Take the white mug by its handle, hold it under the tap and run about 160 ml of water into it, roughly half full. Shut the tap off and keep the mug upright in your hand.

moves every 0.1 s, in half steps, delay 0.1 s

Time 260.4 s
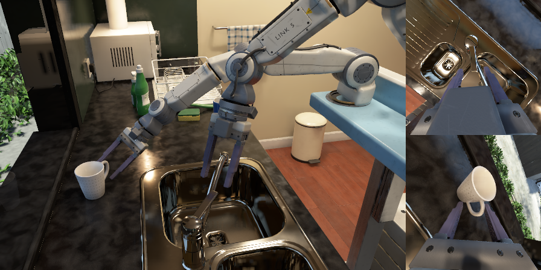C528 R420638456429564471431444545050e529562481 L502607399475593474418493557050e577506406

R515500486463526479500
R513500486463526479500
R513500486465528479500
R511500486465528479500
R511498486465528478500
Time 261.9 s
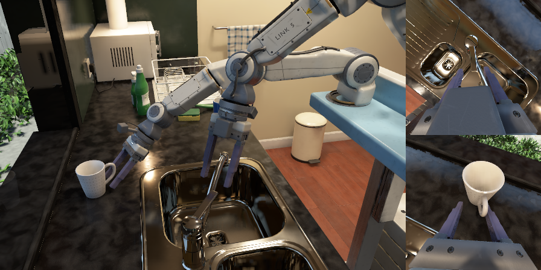C528 R424644450437569464450500587050e529567480 L502607399475593474418493557050e577506406

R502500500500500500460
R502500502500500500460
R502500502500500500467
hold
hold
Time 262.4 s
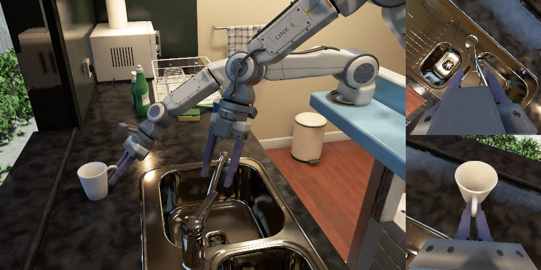C528 R424644450437568464450500587010e529566480 L502607399474593474418493557050e577506406

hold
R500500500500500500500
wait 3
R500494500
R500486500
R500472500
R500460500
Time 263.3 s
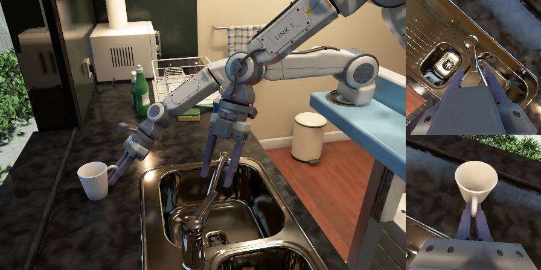C528 R424644451437569464450500586010e529566480 L502607399475593474418493557050e577506406

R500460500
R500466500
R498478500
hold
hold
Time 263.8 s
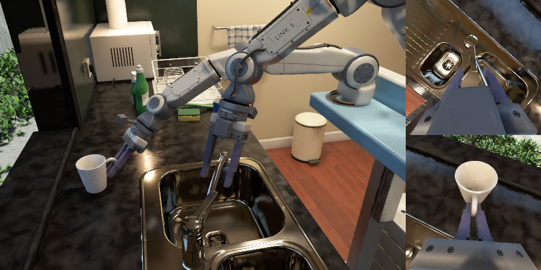C528 R424637451437569464450500587010e530560481 L502607399475593474418493557050e577506406

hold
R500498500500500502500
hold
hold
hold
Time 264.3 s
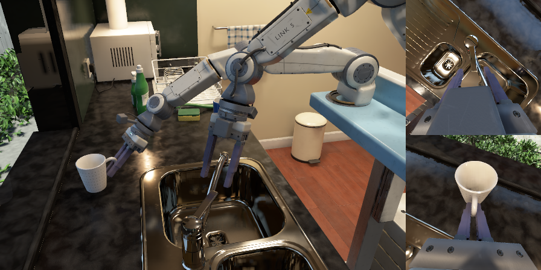C528 R424637451437569464450500586010e530560481 L502607399475593474418493557050e577506406

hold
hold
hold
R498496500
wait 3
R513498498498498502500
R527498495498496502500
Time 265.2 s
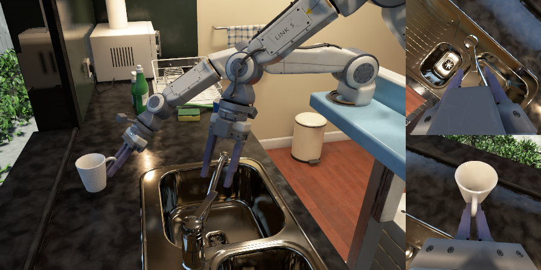C528 R424636450437568463450500586010e530559481 L502607399475593474418493557050e577506406

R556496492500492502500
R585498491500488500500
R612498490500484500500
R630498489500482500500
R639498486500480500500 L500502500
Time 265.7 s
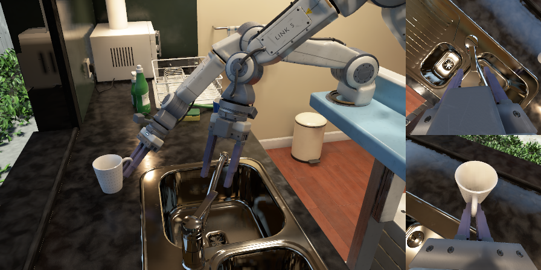C528 R442636449440568458443500582010e534543481 L502607399475593474418493557050e577506406

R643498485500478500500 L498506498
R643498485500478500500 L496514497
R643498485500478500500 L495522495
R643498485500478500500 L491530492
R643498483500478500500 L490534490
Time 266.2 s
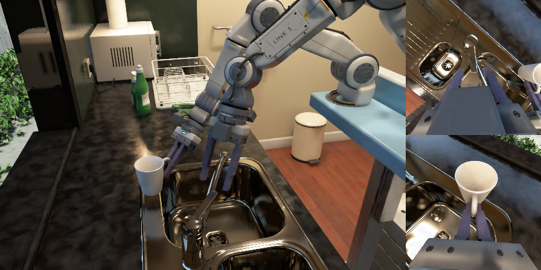C528 R468636446446568451432500574010e539531482 L501610399475593474418493557050e576507406

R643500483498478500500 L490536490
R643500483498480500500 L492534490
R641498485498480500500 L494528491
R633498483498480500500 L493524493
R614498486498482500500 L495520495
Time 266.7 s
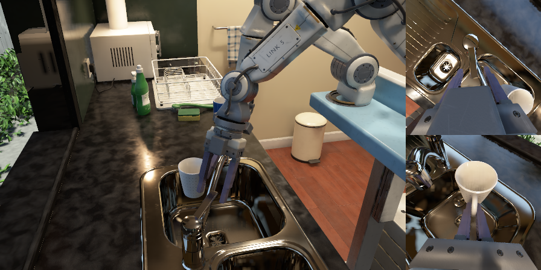C528 R498636444454568444422500563010e545522482 L499617396475593474418493557050e572511405

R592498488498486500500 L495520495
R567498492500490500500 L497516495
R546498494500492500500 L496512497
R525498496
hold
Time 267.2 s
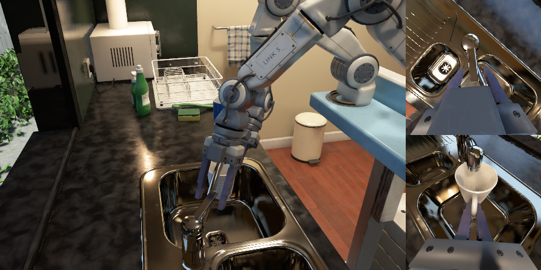C528 R514636442459569440417500556010e547519481 L498620396475593474418493557050e570513405

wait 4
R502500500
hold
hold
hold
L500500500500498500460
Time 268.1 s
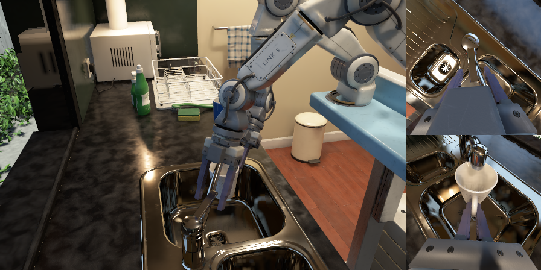C528 R515636442460569440417500556010e547520481 L498621396475593474418493557050e569513405

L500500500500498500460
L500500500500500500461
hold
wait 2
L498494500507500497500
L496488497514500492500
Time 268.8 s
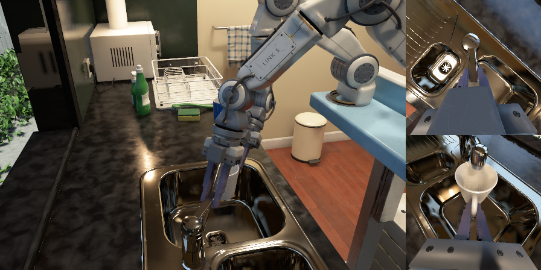C528 R515636442460569440417500556010e547520481 L498621395475593474417494556020e569513405

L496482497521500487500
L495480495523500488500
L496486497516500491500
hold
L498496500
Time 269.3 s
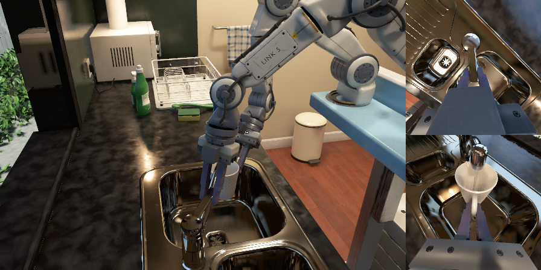C528 R515636442460569440417500556010e547520481 L498618395484598486417494555020e569513401

hold
hold
hold
hold
hold
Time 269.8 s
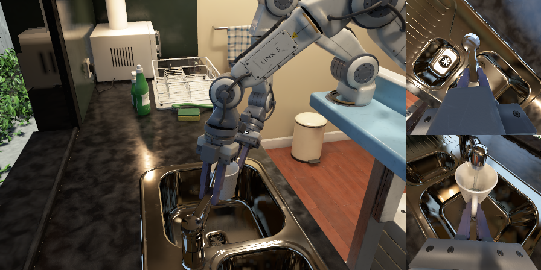C528 R515636442460569440417500556010e547520481 L498618395484598486417494555020e568513401

hold
hold
hold
hold
hold
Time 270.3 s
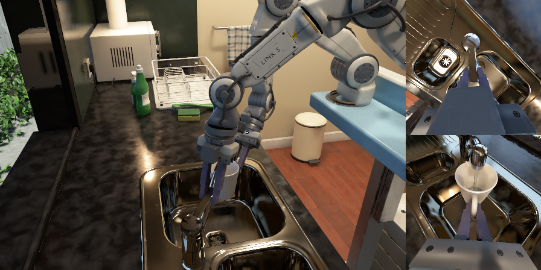C528 R515636442460569440417500556010e547520481 L498618395484598486417494555020e568513401

hold
hold
hold
hold
hold
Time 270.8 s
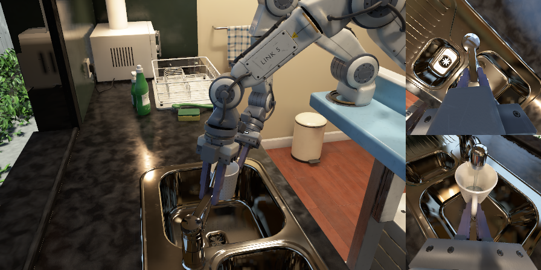C528 R515636442460569440417500556010e547520481 L498618395484598486417494555020e568513401

hold
hold
hold
hold
hold
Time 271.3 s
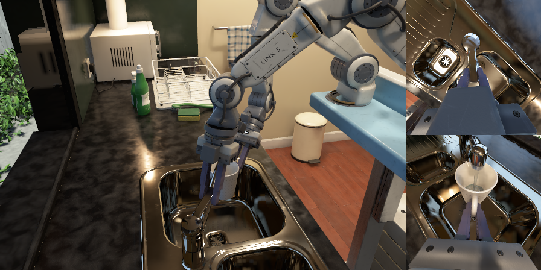C528 R515636442460569440417500556010e547520481 L498618395484598486416494555020e568513401

hold
R500498500498500502500
hold
hold
hold
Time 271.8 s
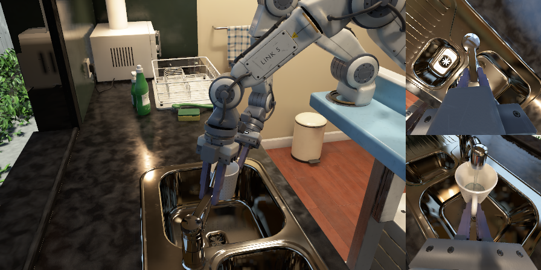C528 R515636442459568439417500556010e547520481 L498618395484598486416494555020e568514401

hold
hold
hold
hold
hold
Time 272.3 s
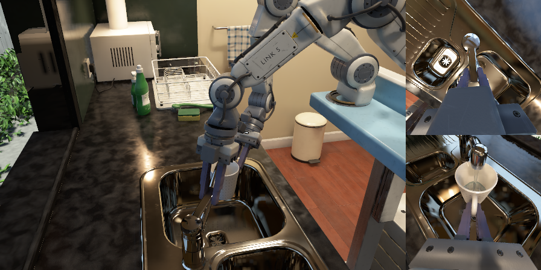C528 R515637442459568439417500556010e547520481 L498618395484598486416494555020e568514401

hold
hold
hold
hold
hold
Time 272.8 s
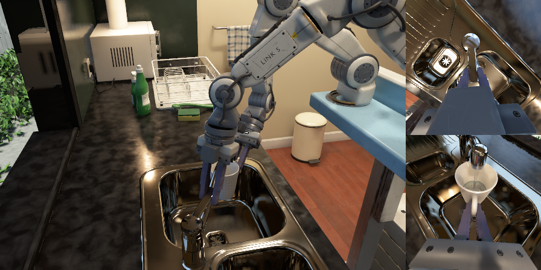C528 R515637442459568439417500556010e547520481 L498618395484598486416494555020e568514401

hold
hold
hold
hold
hold
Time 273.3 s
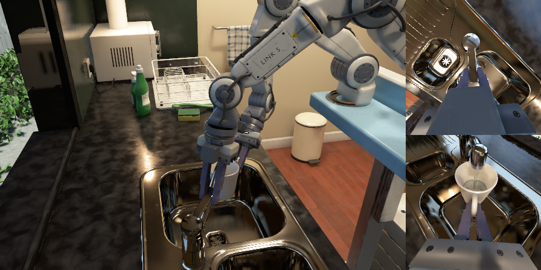C528 R515637442459568439417500556010e547520481 L498618395484598486416494555020e568514401

hold
hold
hold
hold
hold
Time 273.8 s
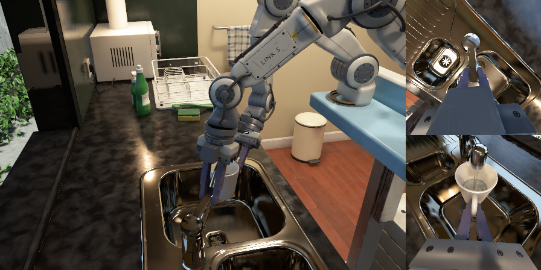C528 R515637442459568439417500556010e547520481 L498618395484598486416494555020e568514401

hold
hold
hold
hold
hold
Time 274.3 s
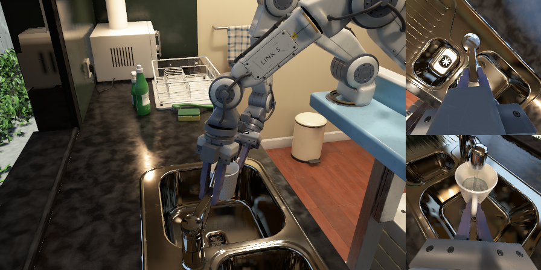C528 R515637442459568439417500556010e547520481 L498618395484598486416494555020e568514401

hold
hold
hold
hold
hold
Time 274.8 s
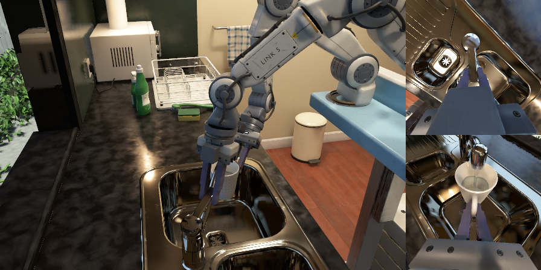C528 R515637442459568439417500556010e547520481 L498618395484598486416494555020e568514401

L498500500499502504500
L500506500490502508500
L502514502483502515500
L501520504476500518500
L501522504474502518500
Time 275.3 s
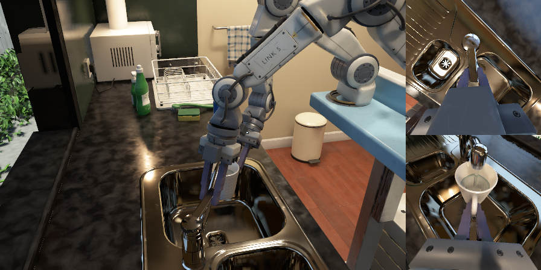C528 R515637442459568439417500556010e547520481 L498619395478595478417493555020e569513403

R500498500 L501516504483502513500
hold
L500506502
hold
hold
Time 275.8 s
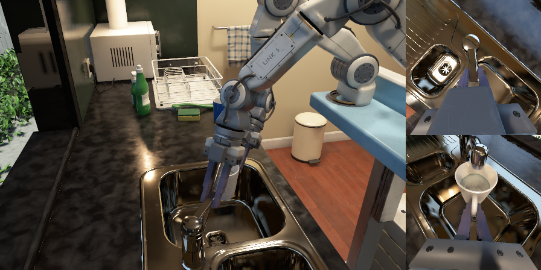C528 R515637442459568439417500555010e547520481 L498621395473592471417493556020e569513406

L500506502500502500530
hold
hold
hold
hold
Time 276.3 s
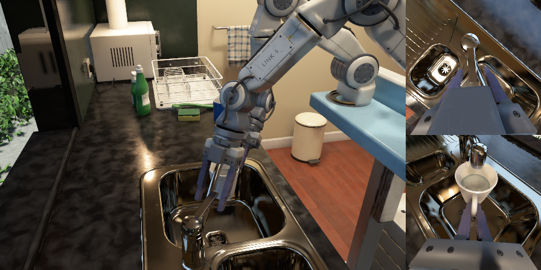C528 R515637442459568439417500556010e547520481 L498621396473592471418493556050e569513406

hold
hold
hold
hold
L502498498
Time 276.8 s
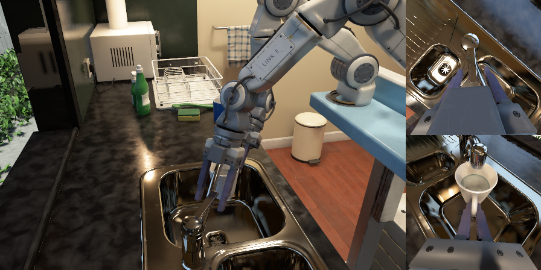C528 R515637442459568439417500556010e547520481 L498621396473592471418493556050e569513406

hold
hold
hold
hold
L502488502
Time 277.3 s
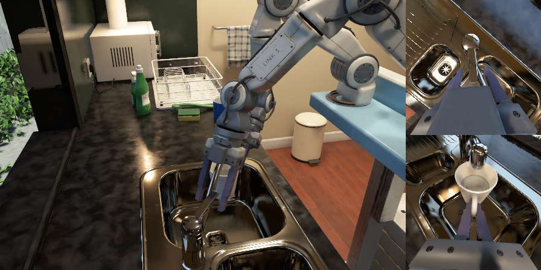C528 R515637442459568439417500556010e547520481 L498621395473592471418493556050e569513406

L505474505
L508448510
L512428512
L514412515
L514410515
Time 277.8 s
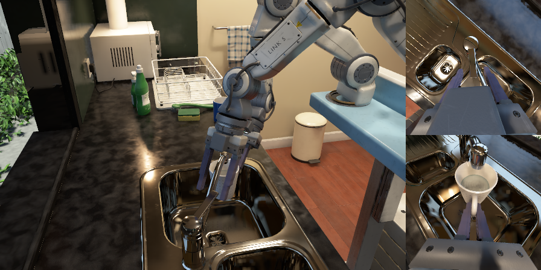C528 R515637442459568439417500556010e547520481 L500611397473592471418493556050e575508406

L512424512
L510446510
L507470505
hold
hold
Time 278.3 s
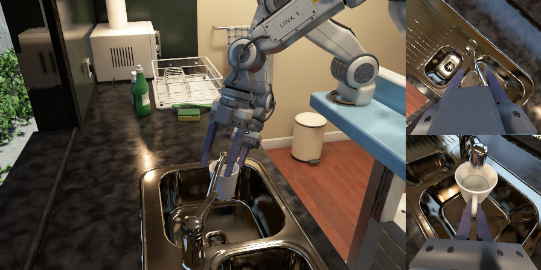C528 R515637442459568439417500556010e547520481 L502600399473592471418493556050e581503406

hold
hold
hold
L498500500
hold
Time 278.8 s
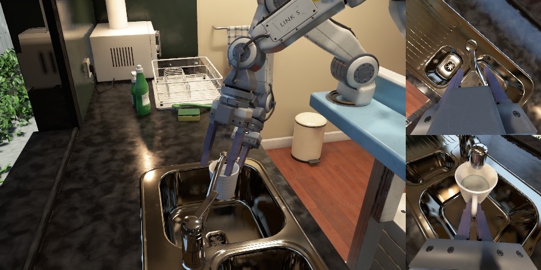C528 R515637442459568439417500556010e547520481 L502600399473592471418493556050e581503406

hold
hold
hold
hold
hold
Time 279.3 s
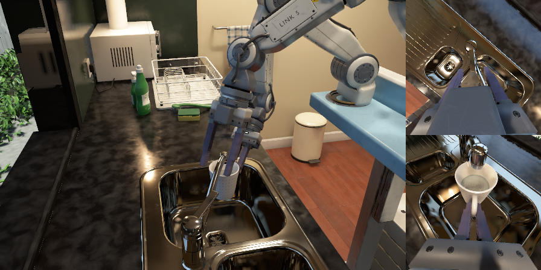C528 R515637442459568439417500556010e547520481 L502600399473592471418493556050e581503406

hold
hold
hold
hold
hold
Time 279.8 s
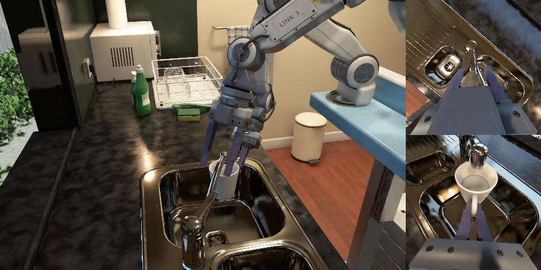C528 R515637442459568439417500556010e547520481 L502600399473592471418493556050e581503406

hold
hold
hold
hold
hold
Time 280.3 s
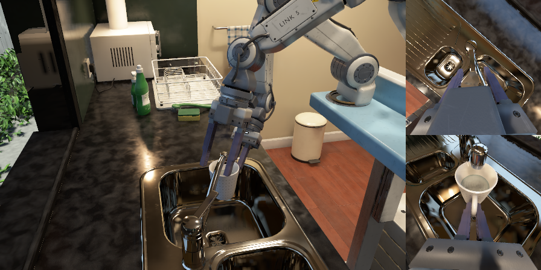C528 R515637442459568439417500556010e547520481 L502600399473592471418493556050e581503406

done
